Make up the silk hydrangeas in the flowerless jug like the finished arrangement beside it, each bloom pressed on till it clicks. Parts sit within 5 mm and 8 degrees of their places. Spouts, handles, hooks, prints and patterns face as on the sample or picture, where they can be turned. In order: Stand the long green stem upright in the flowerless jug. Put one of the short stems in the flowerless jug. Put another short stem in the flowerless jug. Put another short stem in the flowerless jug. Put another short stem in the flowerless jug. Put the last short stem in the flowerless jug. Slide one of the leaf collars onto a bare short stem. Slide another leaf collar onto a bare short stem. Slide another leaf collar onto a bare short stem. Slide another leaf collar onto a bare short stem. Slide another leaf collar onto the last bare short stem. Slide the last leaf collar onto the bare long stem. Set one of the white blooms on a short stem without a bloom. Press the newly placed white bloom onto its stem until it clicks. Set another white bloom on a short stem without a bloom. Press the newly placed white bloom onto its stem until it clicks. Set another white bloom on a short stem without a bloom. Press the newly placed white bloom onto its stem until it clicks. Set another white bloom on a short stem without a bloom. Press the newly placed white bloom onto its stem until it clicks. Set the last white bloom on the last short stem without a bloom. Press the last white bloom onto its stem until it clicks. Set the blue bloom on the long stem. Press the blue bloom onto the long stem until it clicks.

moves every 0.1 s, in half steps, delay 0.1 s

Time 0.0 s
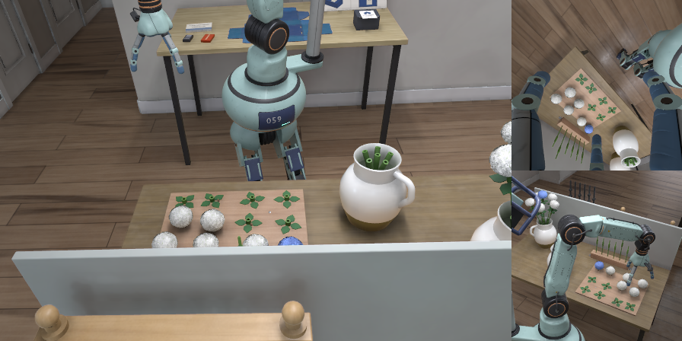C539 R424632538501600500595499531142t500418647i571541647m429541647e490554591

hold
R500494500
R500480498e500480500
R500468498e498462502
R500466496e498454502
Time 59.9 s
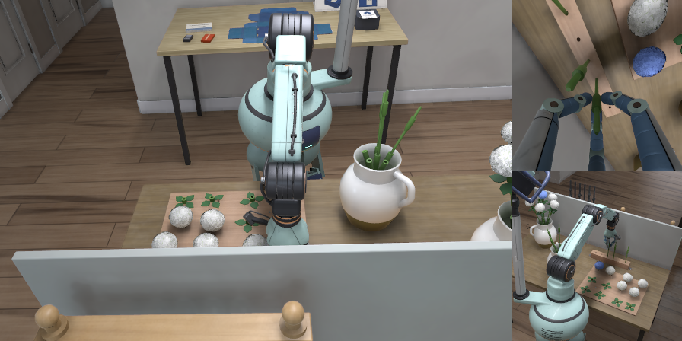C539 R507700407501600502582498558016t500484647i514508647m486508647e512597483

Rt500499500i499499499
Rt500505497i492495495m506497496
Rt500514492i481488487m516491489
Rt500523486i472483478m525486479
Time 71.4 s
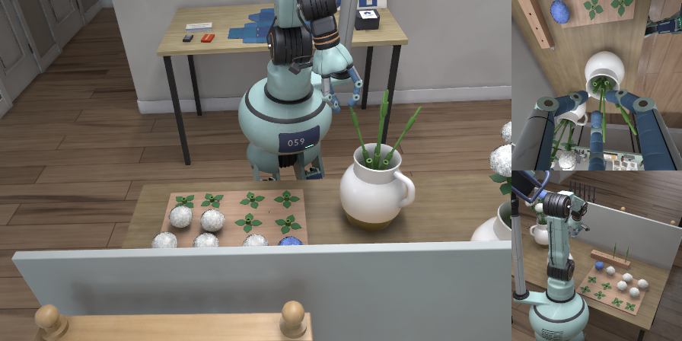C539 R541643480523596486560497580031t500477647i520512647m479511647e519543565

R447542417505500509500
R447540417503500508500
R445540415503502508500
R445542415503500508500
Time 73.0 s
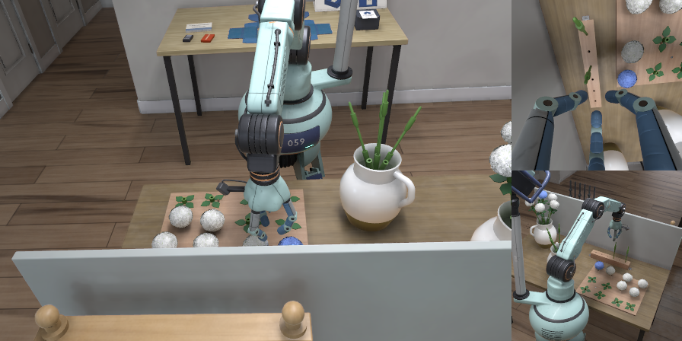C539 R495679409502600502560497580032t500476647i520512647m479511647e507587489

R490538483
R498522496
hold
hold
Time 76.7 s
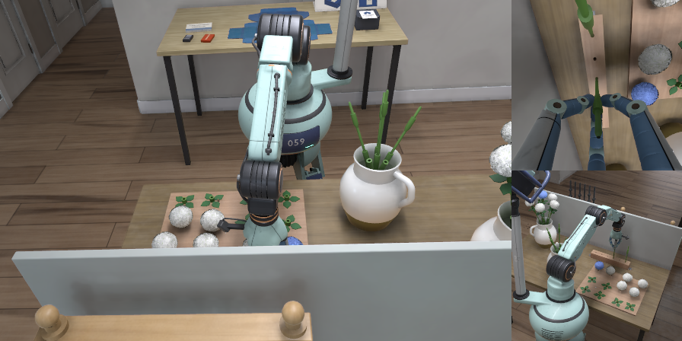C539 R494697408500600502560498580007t500488646i511508646m493504644e507596483

R500452498
R500450500
R500450500i482482485m516493490
R500456500
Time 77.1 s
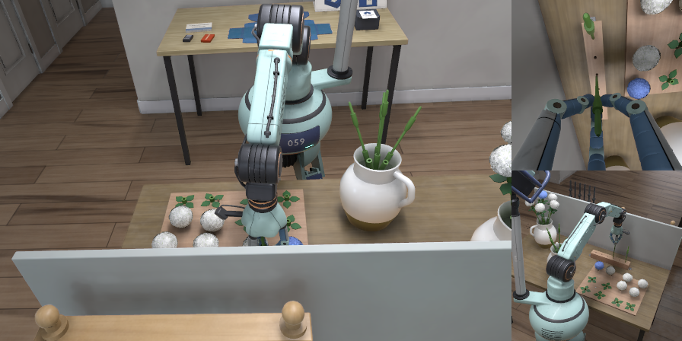C539 R494686407500600502560499580007t500488646i511508646m493504643e507591486

R500470498
R500480498
hold
R500498500
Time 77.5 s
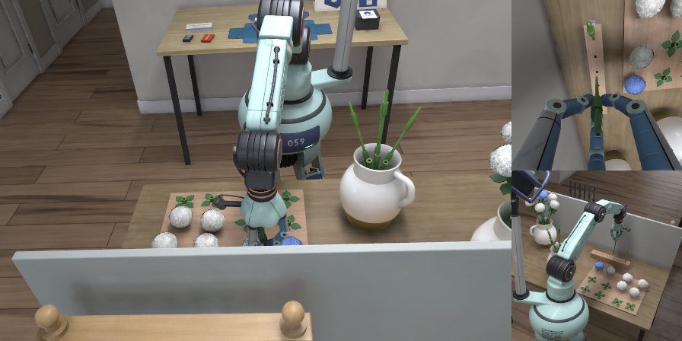C539 R494682407500600502560499580006t500488646i511508646m493504643e507590487

hold
hold
R509494505500502500500i482481485m515494491
R523488513502504500500
R543476525506506503500
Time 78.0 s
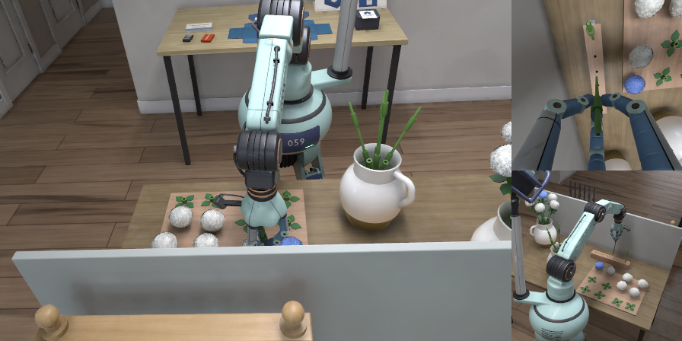C539 R496681408500600502561498579007t500488646i511508646m493504643e508588488

R562466535507508505500
R578458541509510505500
R585456546509512505500
R585454546509512505500t500518489i480480483m516493490
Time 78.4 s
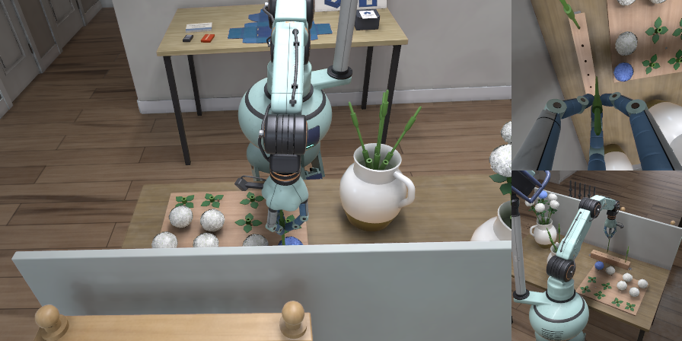C539 R510673416497600508566496575007t500487646i512507646m494504643e517579493

R585454546509512505500t500521487i478479480m518491487
R585454548511512505500t500523486i475478477m521490485
R587454548511512505500t500524485i473477476m521490484
R585456546511512507500
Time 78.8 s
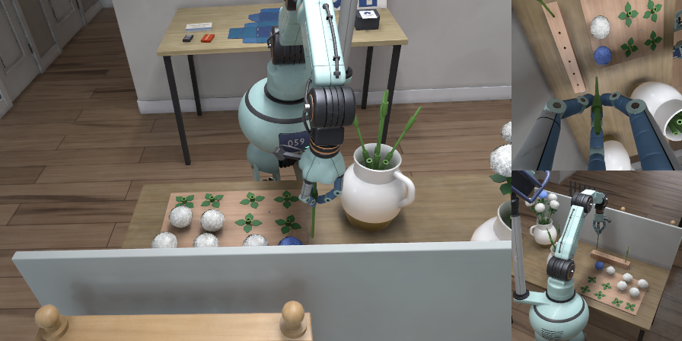C539 R528663427494599515573495568006t500488646i512507646m494503643e526572500

R587454546509514507500i473477475
R585454546509512507500
R583454548509512505500
R585456546509512505500
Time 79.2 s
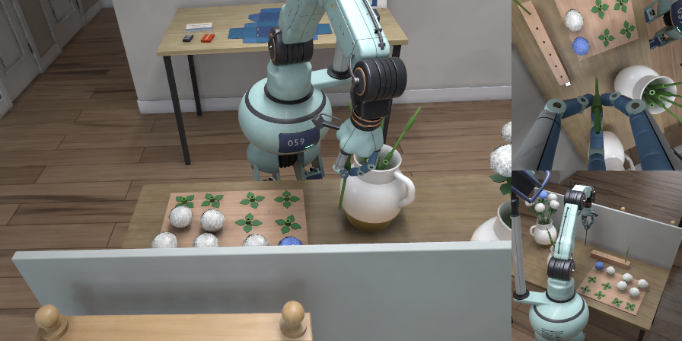C539 R547653438489597522579495561006t500488646i512507646m494503643e534568505

R587454546509512507500
R587456546511512507500t501525484m520490485
R583458546509512507500
R575466545509510507500
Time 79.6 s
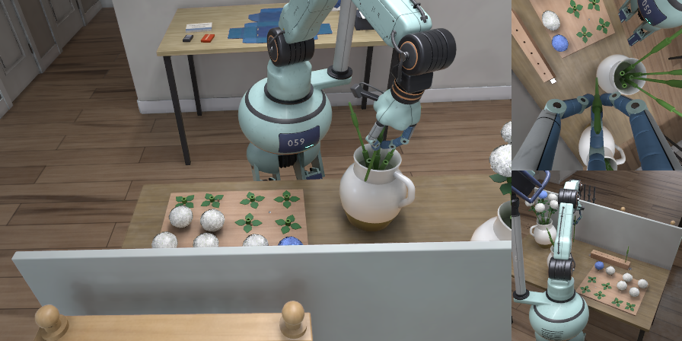C539 R565643448486595529585496553006t500488646i512507646m494503643e541568509

R566476542507508507500
R539500529506506503500
R512516515t501523486i476478479m517492489
R499516506t501520487i479479481m514494491
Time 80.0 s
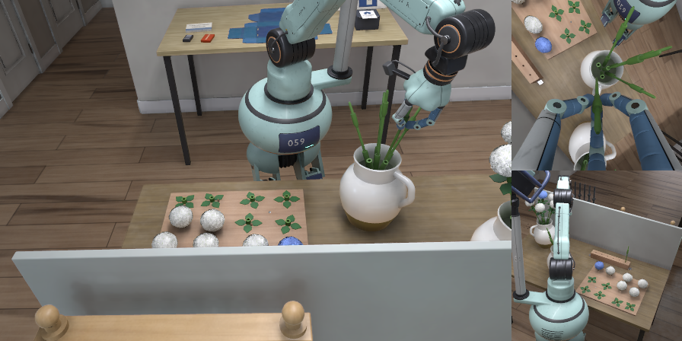C539 R577640456484593534587497548006t500488646i512507646m494503643e546568510

R498506502500500500500t501518490i481480484m511496494
Rt501518489i481480483
Rt501518490
hold
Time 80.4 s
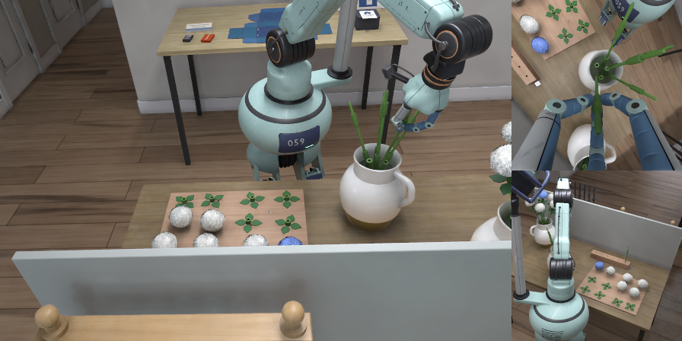C539 R576641457484593534587497548007t500487646i512507646m494504644e545568510

R502500502
R504502502
R506502505
R507502507t501519489i480480482m510495493
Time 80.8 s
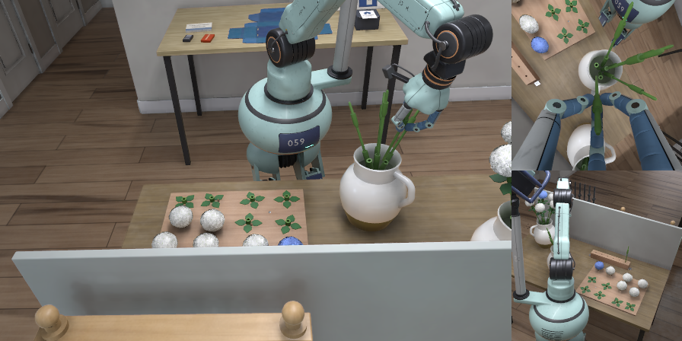C539 R577642457484593534587497548007t500487646i512506646m494504644e546568510

R507502507
R507504507
R507504507
R507504507t501519489i479480482m510495494
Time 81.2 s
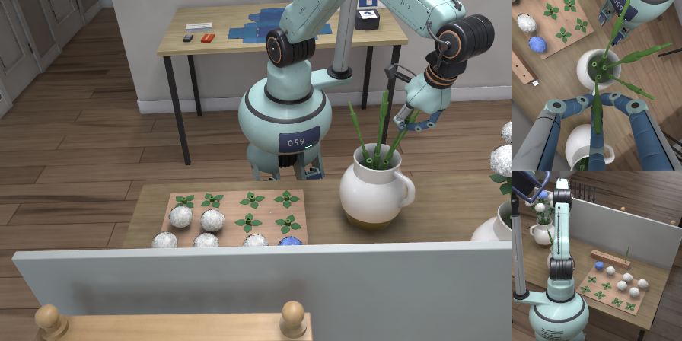C539 R578642459484593534587497548007t500487646i512506646m494504643e546568511

R505506507
R501510506
R500510504
R500510504t501519489m509495495
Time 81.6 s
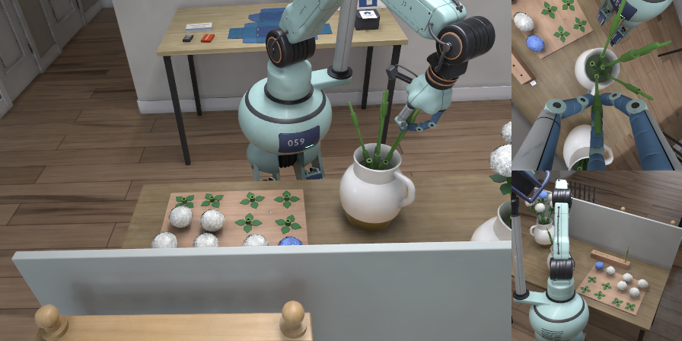C539 R579644460484593534587497548007t500487646i512507646m494504643e546567512

R500510504
R498510504
R498510502t501519489
R500500500t501522486i476479478m513493492
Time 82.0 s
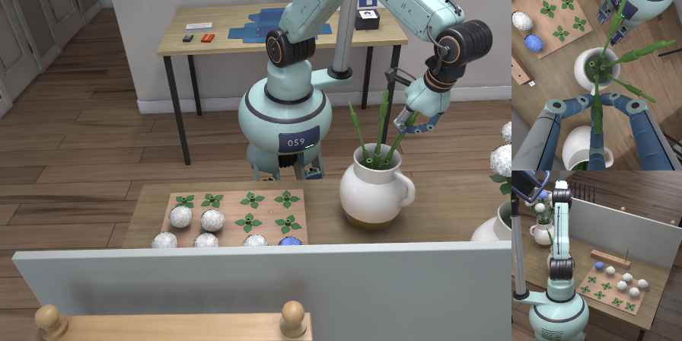C539 R579645461484593534587497548007t500487646i512506646m494504644e546567512

Rt501524485i474478476m515492490
Rt501524485
Rt501523485i475478477
Rt501523486i475478478m514492491
Rt501523486
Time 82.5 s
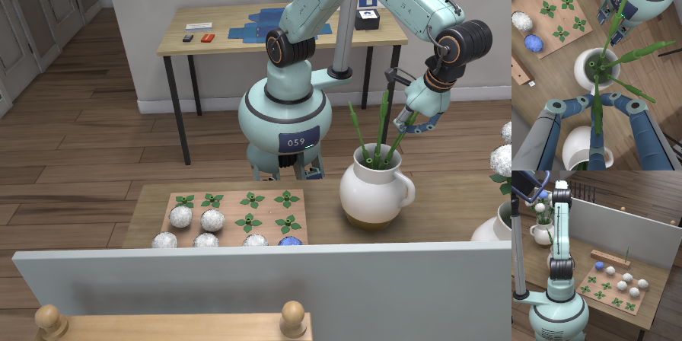C539 R579645461484593534587497548006t500488646i512507646m494504644e546567512

Rt501522487i476479479m512493492
R500496498t502518490i480480483m508496496
R500490496t502519489
R503486494t502519489i479480482
R504484496t502519488m508495495
R510488501t502519489
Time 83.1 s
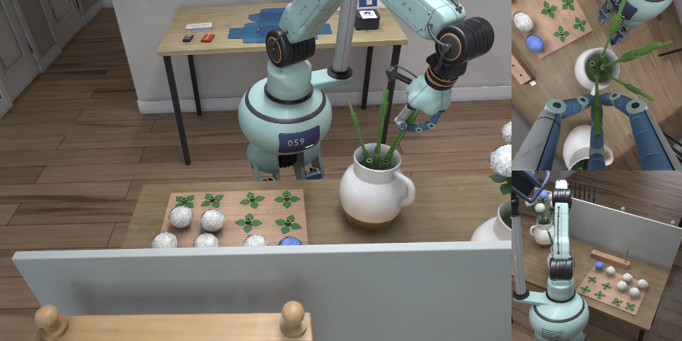C539 R579643460484593534587497548007t500487646i512507646m493504644e547567512

R515490506t502520488i479480481
R515494508t502520488
R513496508t502520488
R507498505t502520488
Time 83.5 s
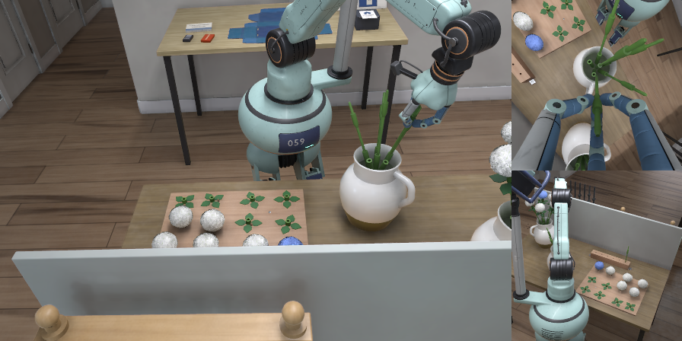C539 R582641461484593534587497548007t500487646i512507646m493504644e548567512

Rt502520488
Rt502520488
Rt502520488
Rt502520488
R498502498t502520488
R494504497t502520489m507496496
R492506497500500498500t502520489
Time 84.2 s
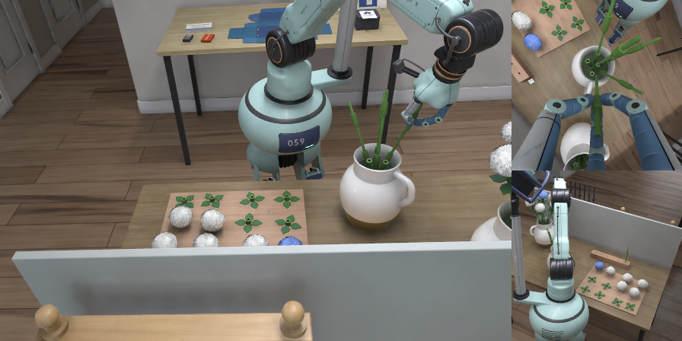C539 R583641461484593534587497548007t500487646i512507646m493504644e548568512

R491508495498500498500t502520489i478479481
R489508495498502498500t502520488
R489508495498502498500t502520488
R492508497t502520488
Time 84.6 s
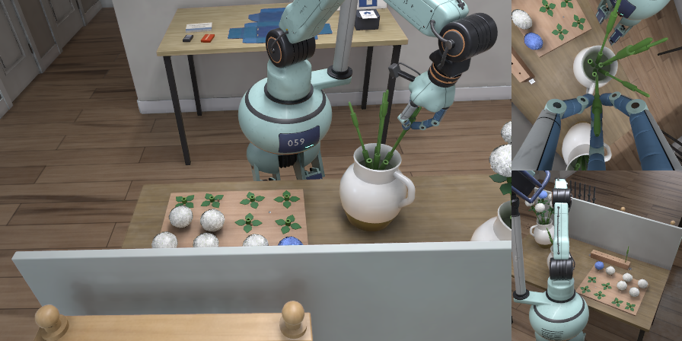C539 R581643460486593534588496548007t500487646i512507646m493504644e546567512

R496508500t502520488
R498506502t502520488
Rt502520488
Rt502520488
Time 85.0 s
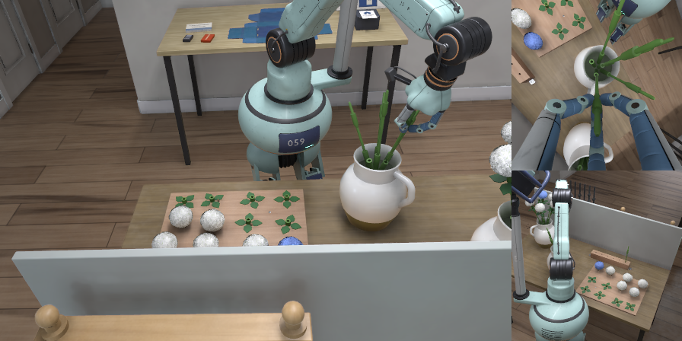C539 R580645460486593533588496548007t500487646i512507646m493504644e546567512

Rt502520488
Rt502520488
R500500498t502520488
Rt502520488
R500502498t502520488
R500502500t502520488
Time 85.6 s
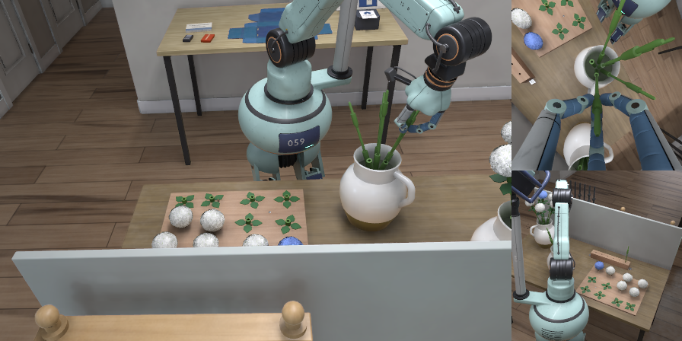C539 R580645460486593533588496548007t500487646i512507646m493504644e546567512

R498504502t502520488
R498506502t502520488
R500508502t502520488
R500512504t502520488
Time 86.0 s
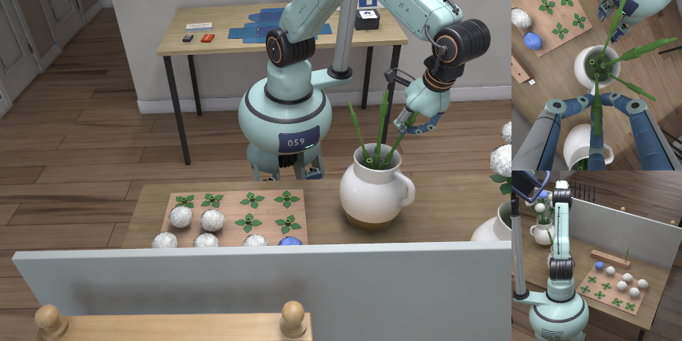C539 R579646460486593533588496548007t500487646i512507646m493504644e546567512

R500512504t502520488
R498510504t502520488m506496496
R498510504t502520488
R498510504t502520488
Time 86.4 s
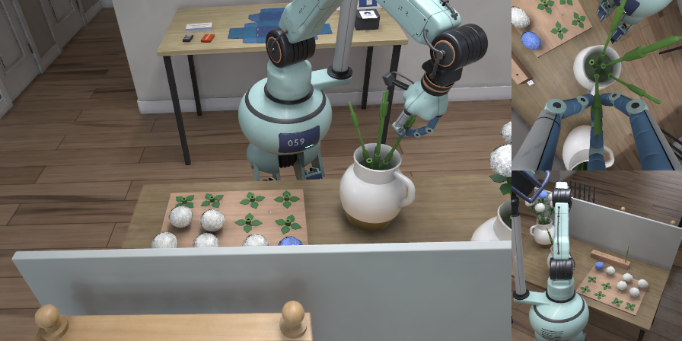C539 R579648461486593533588496548007t500487646i512507646m493504644e546567512

R500510504t502520488
R500510502t502520488
R500510504t502520488
R498510504t502520488
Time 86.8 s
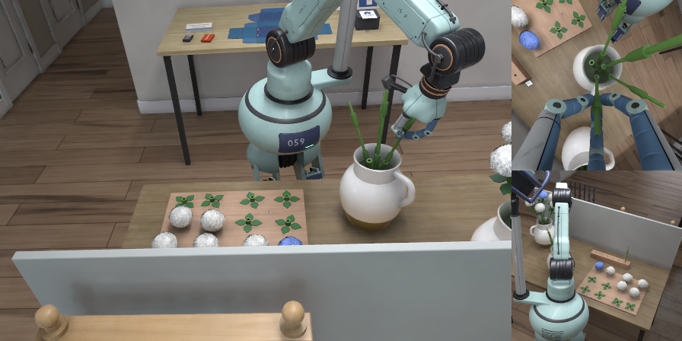C539 R579651462486593533588496548007t500487646i512507646m493504644e546567512

R498510504t502520488
R498510502t502520488
R500510504t502520488
R500510504t502520488
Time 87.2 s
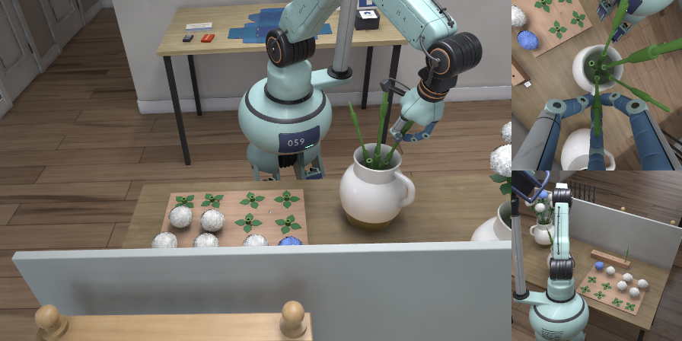C539 R578653462486593533588496548007t500487646i512507646m493504644e546566512

R500510504t502520488
R498512504t502520488
R498510504t502520488
R498510504t502520488
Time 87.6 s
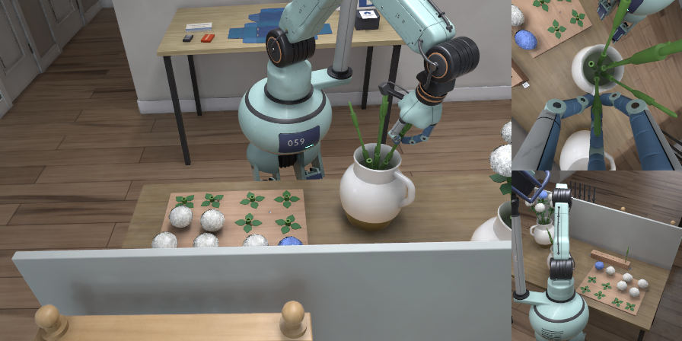C539 R578655463486593533588496548007t500487646i512507646m493504644e546566512

R500510504t502520488
R500510502t502520488
R500510502t502520488
R498510504t502520488
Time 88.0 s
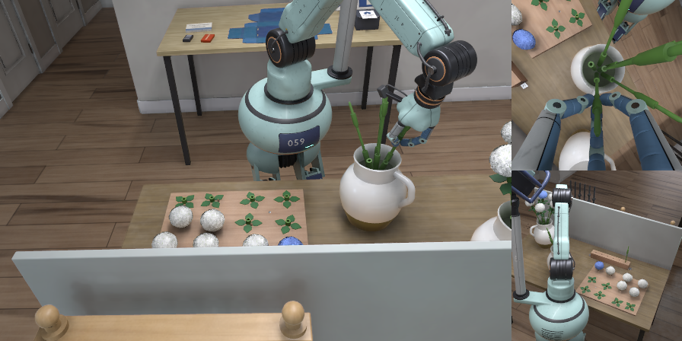C539 R578657464486593533588496548007t500488646i512507646m493504644e546567512

R498508504t502521488i478479480m507495496
R500500500t502523486i474477476m511493493
Rt502523485i474477475m512492492
Rt502523485
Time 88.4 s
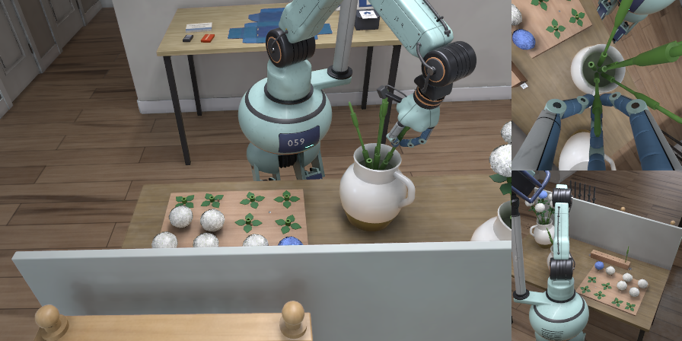C539 R578657464486593533588496548006t500488646i512507646m493504644e546567512

Rt502522486i476477477m512493492
Rt502522487i476477478
Rt502522487m512493493
Rt501516491i481484485m508495495
Rt500505498i494495497m502498499
Rt500499500i501500500m499501500
Rt500497500i503501500m497502500
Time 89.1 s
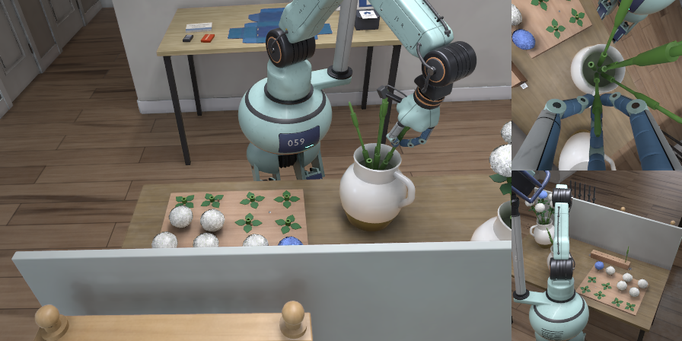C539 R578657464486593533588496548008t500487646i512508646m493504644e546567512

Rt500495499i504502499m494503500
Rt500490500i508504500m489506502
Rt500491500m490506502
Rt500495501i505502501
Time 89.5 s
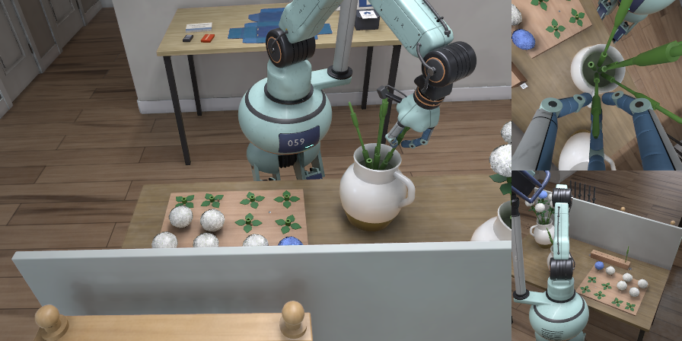C539 R578658464486593533588496548022t500479646i518510646m486508645e546567512

Ri501501500m496503501
hold
hold
R500488496
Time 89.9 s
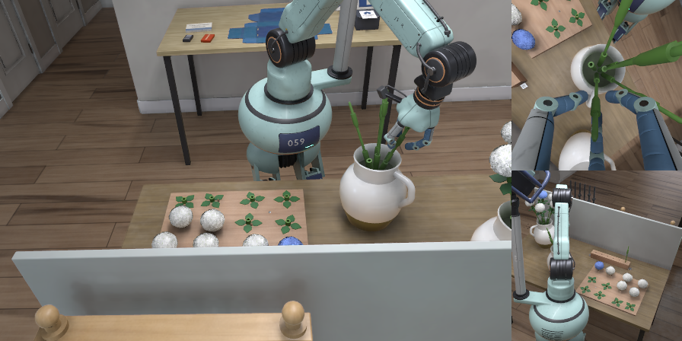C539 R578657464486593533588496548031t500476647i520512646m480512646e546567512

R503472490
R506456485
R508448481
R505442476
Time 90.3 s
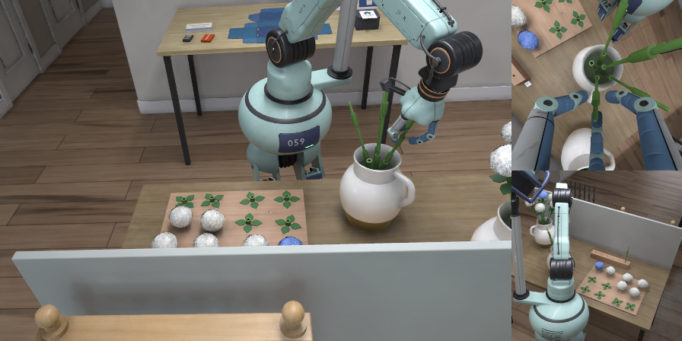C539 R579649461486593533588496548031t500476647i520512646m480512646e546567512

R495444471498500500500
R466468466496500498500
R434494458494500497500
R412514456492500497500
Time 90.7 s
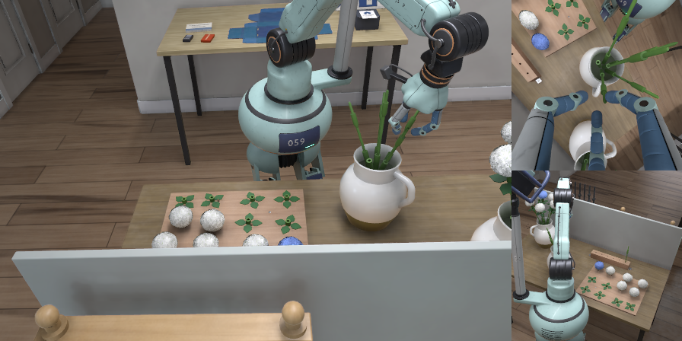C539 R572642453487594531588496548031t500477647i520512646m480512646e543567511

R404528457492500497500
R402534459492500497500
R404536461492498497500
R402536461490498497500
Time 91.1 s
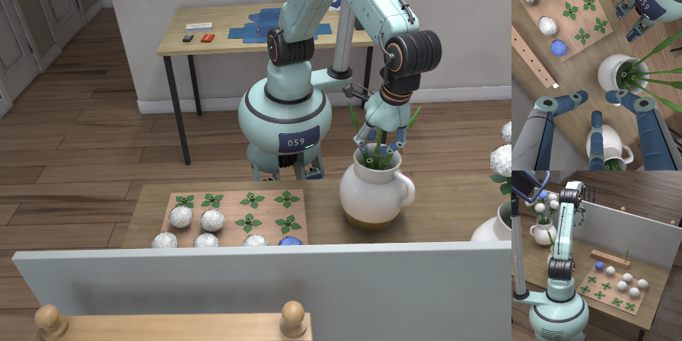C539 R551648444490596526588496548031t500477647i520512646m480512646e534566508

R404534459490500497500
R404534459490500497500
R402536459492500497500
R404534461492500499500
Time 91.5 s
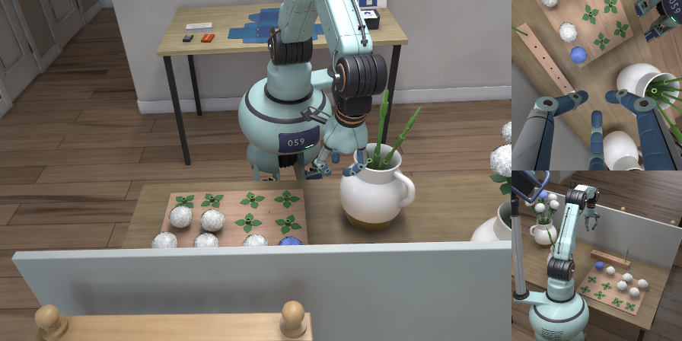C539 R531656435493598520587496548031t500477647i520512646m480512646e526568504

R404536461490500499500
R404534459490500497500
R404534459492500497500
R404534459492500497500
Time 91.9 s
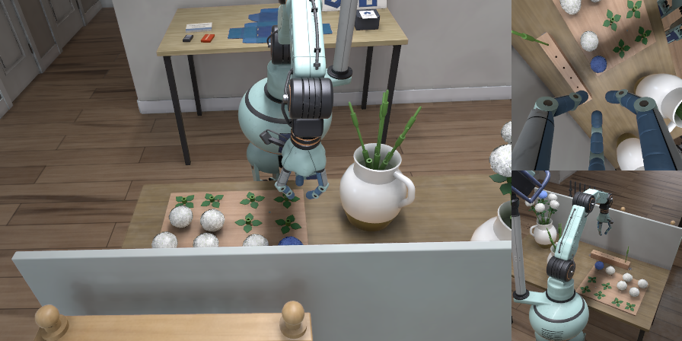C539 R509664425496599514587497548031t500477647i520512646m480512646e516573498

R406534461490500497500
R406534461490500499500
R404534461490500499500
R404536461492500497500
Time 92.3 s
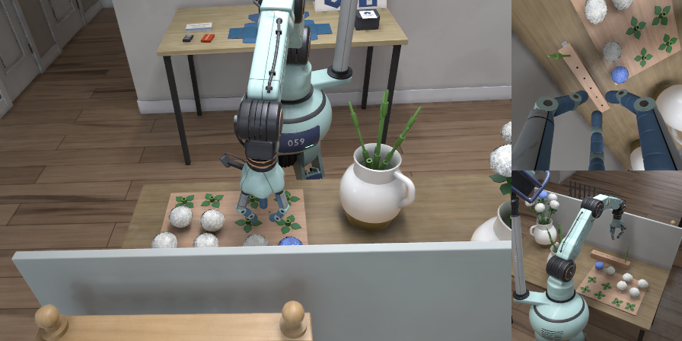C539 R489671416498600508587498549031t500477647i520512646m480512646e506582492

R406536461492500497500
R417542464492500497500
R433546472492500499500
R460542483
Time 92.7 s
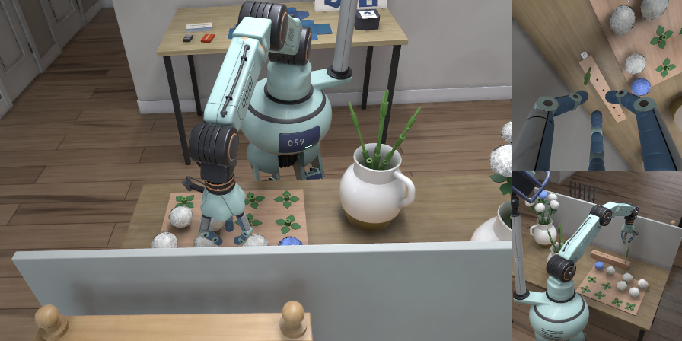C539 R471681408501600503587498549031t500477647i520512646m480512646e495595487

R489532495
R500516500
R502506500
hold
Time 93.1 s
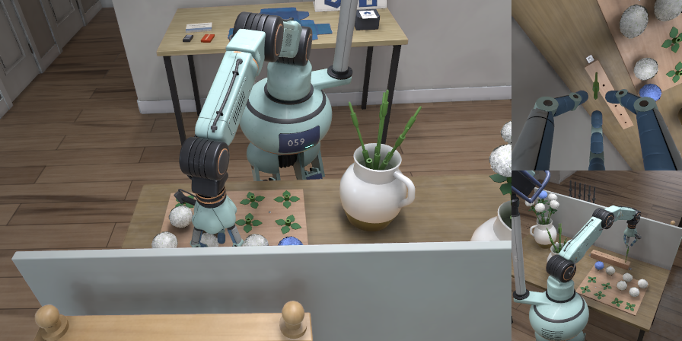C539 R469685408500600502587499549031t500477647i520512646m480512646e494597486

hold
R500508500
R500518500t500501500
R498532500t500505498i495497498m505497498
R498544500t500502500i498499501m501499501
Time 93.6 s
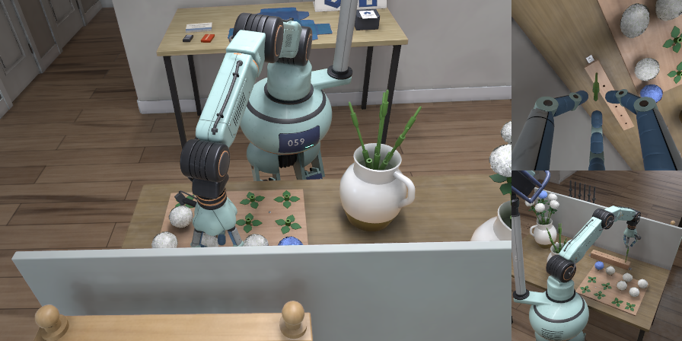C539 R469688408500600502587499549030t500477647i520512646m480512646e494599485

R500548500t500507497i491495496m509495496
R500548500t500499501i502500501m499501501
R500536500i502501501m499501501
R500524500m496502502
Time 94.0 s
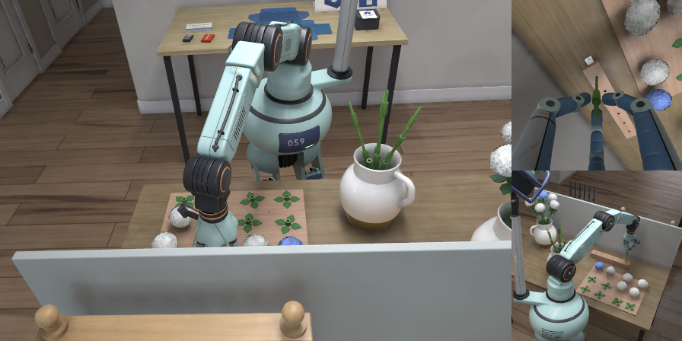C539 R469698408500600502587499549020t500481645i515509645m485509645e493604483

R500510500
hold
hold
Rt500505500i496497500m504498500
R500500500
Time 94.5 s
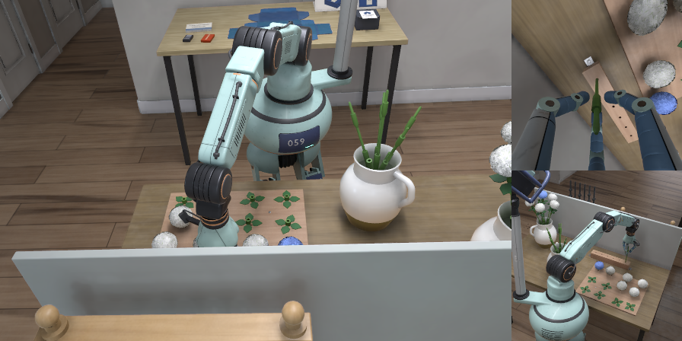C539 R469700408500600502587499549027t500479647i518511647m482511646e493604483

Rt500505500i496497500m504498500
Rt500505500i495498500m504497500
Rt500505500i495498500m504497500
Rt500505500i495498500m504497500
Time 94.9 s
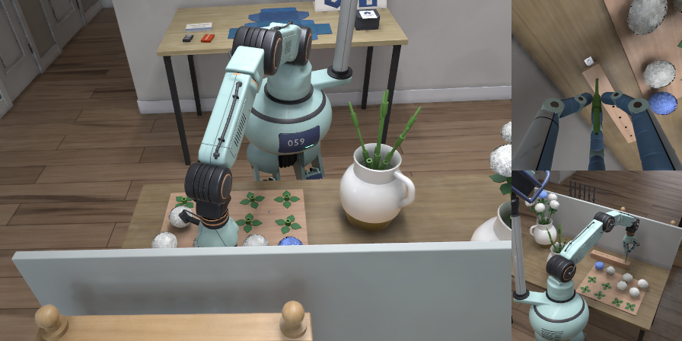C539 R469700408500600502587499549015t500485647i514508647m486508647e493604483

Rt500500499i500499500m504498500
Rt500508496i490493494m509495495
Rt500515491i481487486m517490488
Rt500518490i477486484m519489486
